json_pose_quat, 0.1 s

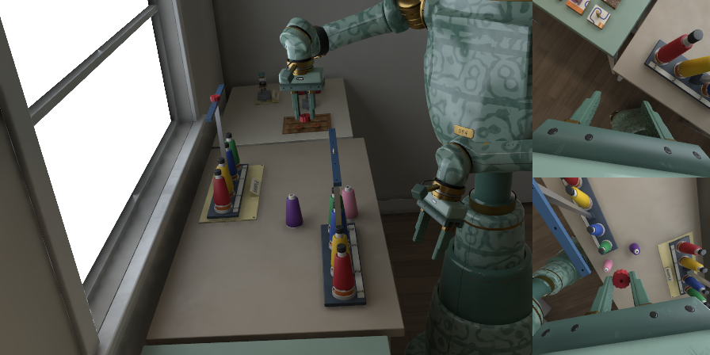R 401 -310 362, -1 -1 -100, 64 -77 0, 29. L 446 140 174, 32 -10 -94, -33 -94 -1, 70. Base. Camera 1329 859 936, -50 -74 -45, -80 60 -11
{"right": {"position": [0.401, -0.310, 0.362], "rotation": [0.003, 0.941, 0.339, -0.005], "gripper": 0.029}, "left": {"position": [0.446, 0.140, 0.174], "rotation": [0.025, 0.971, -0.168, 0.168], "gripper": 0.070}, "base": [0.000, 0.000, 0.000]}

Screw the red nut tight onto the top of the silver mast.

{"right": {"position": [0.428, -0.251, 0.361], "rotation": [0.005, 0.854, 0.519, -0.001], "gripper": 0.024}, "left": {"position": [0.446, 0.140, 0.175]}}
